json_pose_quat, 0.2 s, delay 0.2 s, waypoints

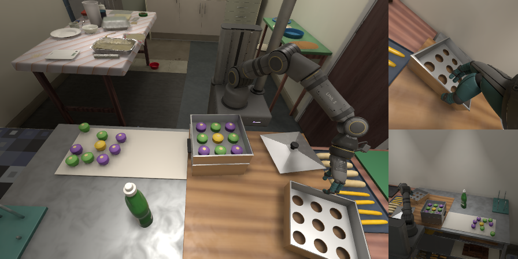R 565 253 982, 0 0 -100, 95 -32 0, 38, tips 13 14 104, 20 65 105, 5 65 105. Base. Camera 864 -237 1554, -69 2 -73, -2 100 4
{"arm": {"position": [0.565, 0.253, 0.982], "rotation": [0.000, 0.813, 0.583, -0.001], "gripper": 0.038, "thumb": [0.013, 0.014, 0.104], "index": [0.020, 0.065, 0.105], "middle": [0.005, 0.065, 0.105]}, "base": [0.000, 0.000, 0.000]}

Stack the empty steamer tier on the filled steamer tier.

{"arm": {"position": [0.566, 0.255, 0.978], "rotation": [-0.003, 0.812, 0.583, 0.002], "gripper": 0.039, "thumb": [0.013, 0.014, 0.105], "index": [0.020, 0.064, 0.105]}}
